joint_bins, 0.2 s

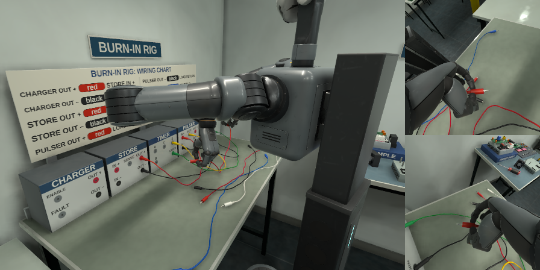R joints 85 64 -91 96 -95 93 9, 526 -231 134, 40 2 -92, -65 -69 -30, 0, tips 17 34 107, 25 56 108, 6 45 63, -13 42 57. L joints 59 74 -69 134 -92 97 70, 301 194 130, 41 16 -90, 91 -16 39, 2, tips 17 -31 107, 24 -53 108, 6 -45 63, -14 -43 56. Torso joints 672. Base. Camera -243 677 495, 69 -64 -33, -68 -73 0

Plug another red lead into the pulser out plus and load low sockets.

127 138 129 130 123 120 106 0 128 128 128 128 128 128 128 128 128 128 128 128 140 98 128 108 124 135 120 0 128 128 128 128 128 128 128 128 128 128 128 128 128 128 128 128
